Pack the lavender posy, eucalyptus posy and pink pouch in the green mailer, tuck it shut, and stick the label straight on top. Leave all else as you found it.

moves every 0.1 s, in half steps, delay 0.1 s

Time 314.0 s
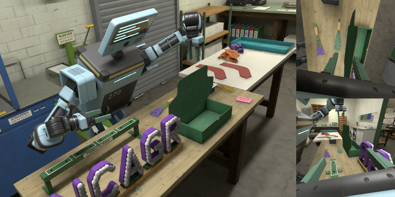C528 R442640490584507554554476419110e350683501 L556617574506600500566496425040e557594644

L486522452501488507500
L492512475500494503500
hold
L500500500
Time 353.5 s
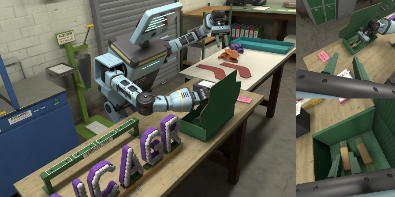C528 R583697569537576554568518429021e486653527 L609615625502572431400500497040e591619724

hold
hold
hold
hold
R499472498 L512524495500490500540
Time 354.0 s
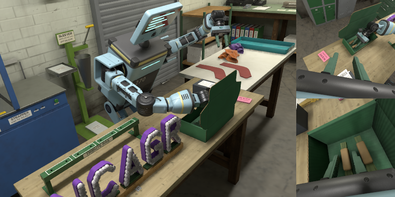C528 R583699569536576554568518429035e486654528 L609615625502572431400500497040e591619724

R497442497 L522552489501480502540
R496420495 L531572487501474502540
R495408494500502500500e494446484 L537582485501470502529
R482408481499508498500 L538588483503466500500
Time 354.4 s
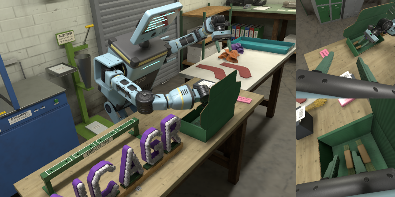C528 R582688568537576554568518429035e486648526 L614625623510573432401499484069e590622726

R465418467497516497500 L538590483503466500500
R446434451499524496500 L538590483501466502500
R433448439498532494500 L538590483501466502500
R425456432496534493500 L538592483503466500500
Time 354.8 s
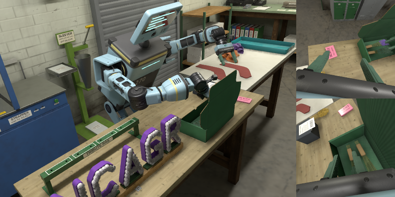C528 R575670561544576548559515421035e476638517 L622645619526574438409499460084e591626726

R425458432496534493500 L538592486503464500500
R427458431496534493500 L538590486501464502500e517510473
R427460431496534493500 L538590486501466502500e519510460
R424458431496534493500e399474486 L538584486503468500500e519514458
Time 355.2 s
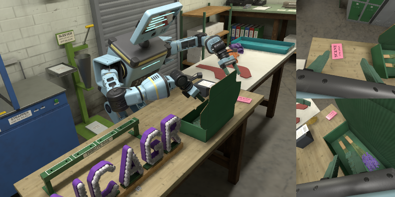C528 R559661546560574531537509407035e453633508 L631666616541575449422499437084e594629720

R424458431496534495500e400474493 L535580489503468500500
R425460432496534495500e406478500 L526566491501474502500
R429462437498532494500 L520552493501480502500
R442468450498526494500 L512528495
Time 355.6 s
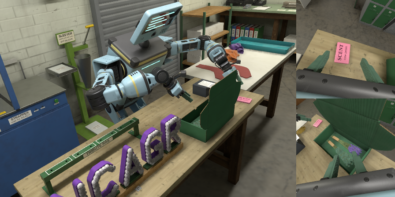C528 R542652530569571512511505401035e430628506 L638683613551576460439500421084e598632711

R458480462497518497500 L503510500500496500500
R479488481 L500500500
R495496494500502500500 L500500500
hold
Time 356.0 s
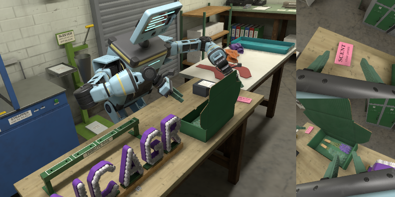C528 R532646522572569500497504400035e419627507 L639687613553576463443500418084e599634709

hold
L506516495
L515534490
L520546486
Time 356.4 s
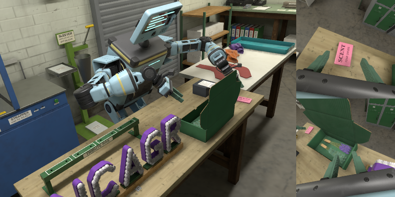C528 R532646522572569500497504400035e419627507 L640688612553576463443500418084e599634708

L521548485
L517544486
L514534488
L511526491
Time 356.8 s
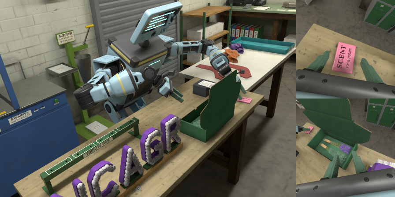C528 R532646522572569500497504400035e419627507 L644698609553577463443500418084e600638703

L510522494
L506514498
L503504500
hold
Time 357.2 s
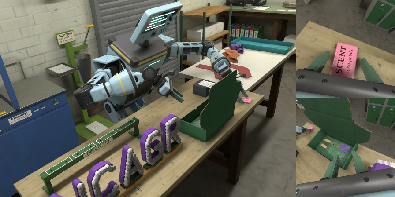C528 R532646522572569500497504400035e419627507 L646703608553577463443500418084e601640701

L500498500500500500497
hold
L500500500
L500500500500500500497
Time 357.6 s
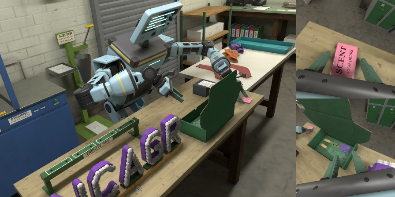C528 R532646522572569500497504400035e419627507 L646703608553577463443500418081e601640701

hold
L500500500500500500497
hold
L500500500500500500497
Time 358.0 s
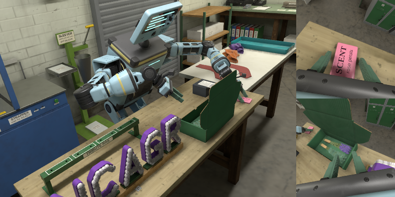C528 R532646522572569500497504400035e419627507 L646703608553577463443500418075e601640701

hold
L500500500500500500497
hold
L500500500500500500497
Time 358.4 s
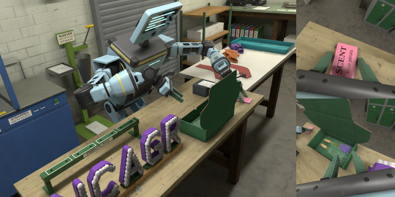C528 R532646522572569500497504400035e419627507 L646703608553577463443500418069e601640701

hold
L500500500500500500497
hold
L500500500500500500497
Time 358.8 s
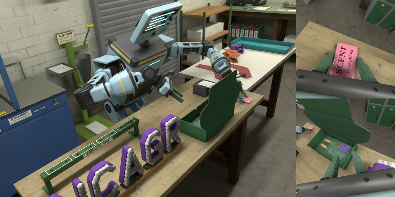C528 R532646522572569500497504400035e419627507 L646703608553577463443500418063e601640701

hold
L500500500500500500497
hold
L500500500500500500497
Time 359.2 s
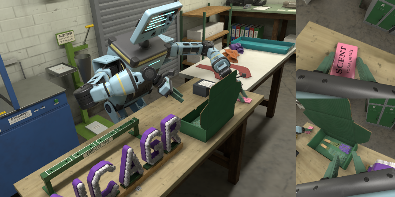C528 R532646522572569500497504400035e419627507 L646703608553577463443500418059e601640701

hold
L500500500500500500497
L500500500500500500497
L500500500500500500497
L500500500500500500497
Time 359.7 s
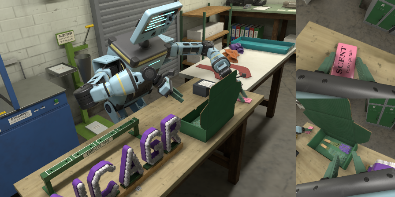C528 R532646522572569500497504400035e419627507 L646703608553577463443500418056e601640701

L500500500500500500497
L500496500
L497472503
L495446504
L493426504e500466513
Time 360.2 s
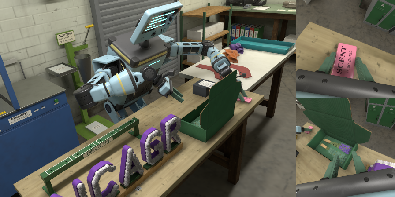C528 R532646522572569500497504400035e419627507 L646700608553577463443500418054e600639702

L491418505
L494426505
L497444503
L498472501
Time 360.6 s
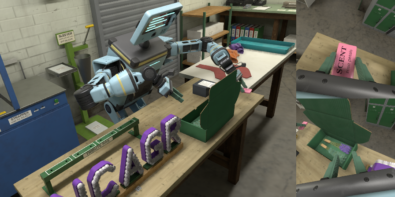C528 R532646522572569500497504400035e419627507 L645684609553576463443500418053e600633705

L500490500
hold
L500500500
L496500498500502500500
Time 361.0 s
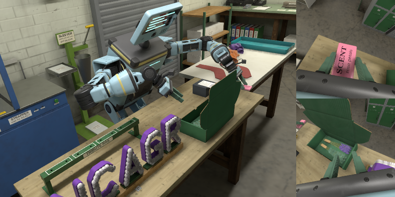C528 R532646522572569500497504400035e419627507 L644680609553577463443500418053e600632705

L476498487500504500500
L453494475500506500500
L430492460502508499500
L416490450502508499500e509492461
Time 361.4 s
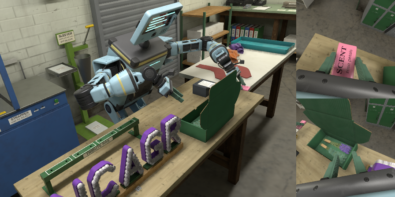C528 R532646522572569500497504400035e419627507 L639679606551577461440500420053e600632704

L413492443500508500500e510490450
L414494439500506500500e511494441
L418498436501506502500e509498427
L419496432e506498417
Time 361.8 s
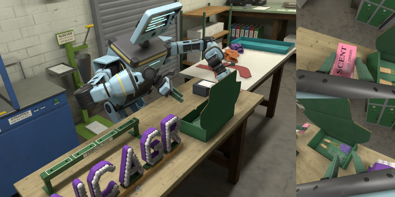C528 R532646522572569500497504400035e419627507 L620677594550576459436500423053e602631693

L421498431500504500500e502498415
L422500429e495498407
L425502427500502500500e490500404
L425502427e484502404
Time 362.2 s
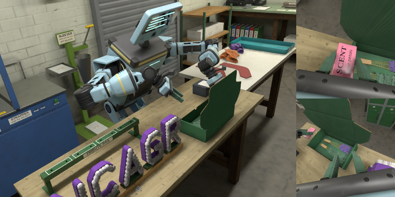C528 R532646522572569500497504400035e419627507 L603677578549576458434500425053e603630674

L425502427e478502406
L425502427500502500500e471502407
L427504425e465502409
L430512429500502500500e461506413
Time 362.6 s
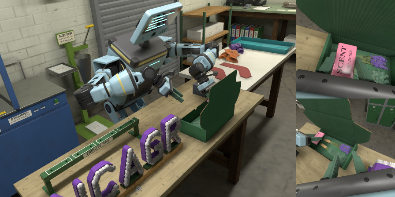C528 R532646522572569500497504400035e419627507 L586677562548576457433500426053e598630653

L445534444
L463554463
L483560483
L496556495
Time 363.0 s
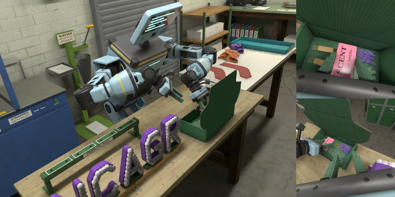C528 R532646522572569500497504400035e419627507 L574684549548577457433500426053e590635637

L500548500
L498536501500500500520
L500520500
hold
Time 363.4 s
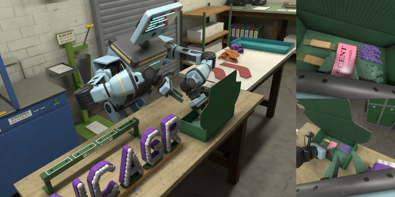C528 R532646522572569500497504400035e419627507 L573695549548576457433500426060e589641636

hold
hold
hold
R508498491497492503505 L498470501
R515498480495482507500 L497440503e505462503
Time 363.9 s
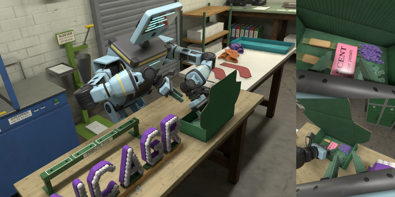C528 R532646522572570501498503400036e419627507 L573695549548577457433500426073e589641636

R519498473493476511500 L498422504e507450505
R524498469493472514500 L499412508500502500467e509450511
R525496468493470514500 L505410522498510501500e520452533
R525494468493470514500 L515416540496518501500e532458560
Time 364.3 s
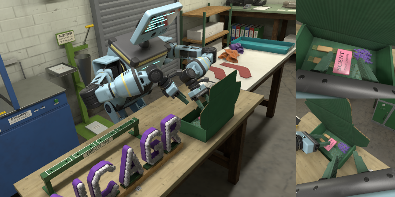C528 R537646515564576511517500401040e426626506 L573677550547576455431500427060e591632638

R524496469493470514500e557486499 L525434560493526501500e544470596
R524496469492468512500 L530450574492532499500
R525496468492468512500 L533458574492534499500
R524498467493470514500 L533466567492534499500
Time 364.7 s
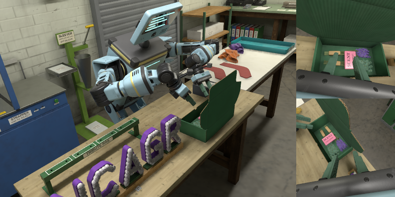C528 R542645509554581520538498407040e439624506 L578664562538574444420497441040e599625657

R523496465493470514500 L532464551490534501500
R521496466492470512500 L534462537490536501500
R521498466493472511500 L535464523492536499500
R520498468493472511500 L536466514492536499500e496496564
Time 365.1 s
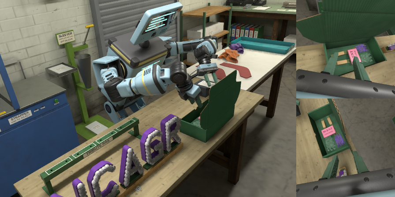C528 R548644501539588528561498421040e455620509 L586655575519569430406494468040e603626683

R518498472493476511500 L536466506492536499500
R513498478495482509500 L538462502492536499500
R507500486 L536464499492536499500
R500498494498498501500 L536464496489536499500
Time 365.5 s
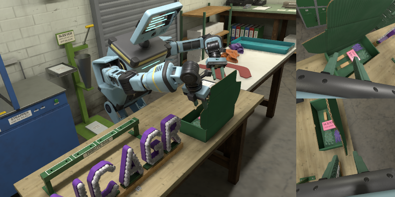C528 R551643496527591531573501432040e472616516 L594647576499565424400493495040e602626693

L535464489489538499500
L537466488492538499500
L537466485490536498500
L537466485490536498500
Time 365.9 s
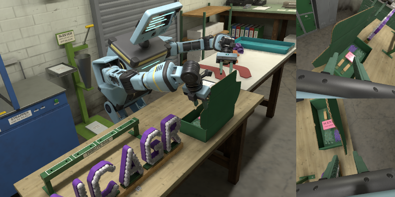C528 R551643496527591531574501432040e473615517 L602640574477559423403493523040e603628691

L536466483490536498500
L537466482490536498500
L537468482492534499500
L537470482492534499500
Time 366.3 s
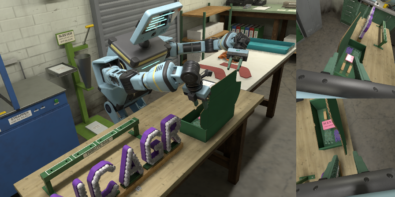C528 R551643496527591530574501432040e473615517 L610632571457554428413496549040e603629678

L533472483492530499500
L528478487493524498500
R500500500 L518486493496514498500
L507494496
